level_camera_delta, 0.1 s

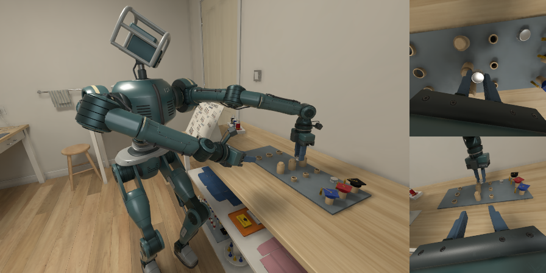R 147 319 629, 78 39 49, 53 1 -85, 48. L 415 395 760, 0 100 0, 6 0 -100, 26. Base. Camera 484, -2 34 94, 100 5 0

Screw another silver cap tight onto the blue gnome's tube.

R501501498500500500500 L500501498500500500490 B484507500
